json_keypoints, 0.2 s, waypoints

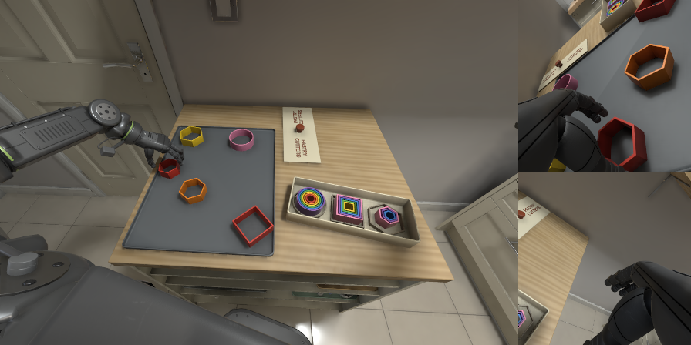R 466 -293 321, 0 0 -100, 100 0 0, 81, tips 13 -10 103, 18 89 104, 3 90 105, -11 90 102, -24 88 86. L 447 434 45, 0 0 -100, -51 86 0, 70, tips 12 2 105, 20 -81 106, 5 -80 105, -8 -34 55, -18 -33 50. Base. Head 18 51. Camera 125 25 529, 60 20 -77, 32 -95 0
{"right": {"points": [466.7, -293.1, 441.1, 416.0, -293.1, 321.2, 516.6, -293.1, 320.9], "thumb": [12.5, -10.3, 103.3], "index": [17.8, 89.0, 104.3], "middle": [3.3, 89.6, 105.3], "ring": [-10.6, 89.9, 102.2], "little": [-23.7, 87.8, 85.8]}, "left": {"points": [446.5, 434.1, 165.1, 423.9, 472.7, 45.0, 469.4, 395.3, 45.1], "thumb": [12.5, 1.8, 104.6], "index": [19.5, -80.9, 105.9], "middle": [5.4, -80.4, 105.2], "ring": [-8.5, -33.6, 55.2], "little": [-18.0, -32.8, 49.7]}, "base": [0.0, 0.0, 0.000], "head": [0.321, 0.883]}

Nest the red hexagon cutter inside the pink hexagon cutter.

{"right": {"points": [466.5, -293.2, 441.0, 416.0, -293.2, 321.1, 516.6, -293.2, 320.9]}, "left": {"points": [446.4, 434.1, 151.2, 423.8, 473.2, 31.2, 469.6, 395.3, 31.2], "thumb": [12.6, 2.0, 104.5], "index": [19.5, -81.0, 105.9], "middle": [5.4, -80.2, 105.1], "little": [-17.7, -32.8, 49.8]}, "base": [-0.1, -0.1, 0.000]}
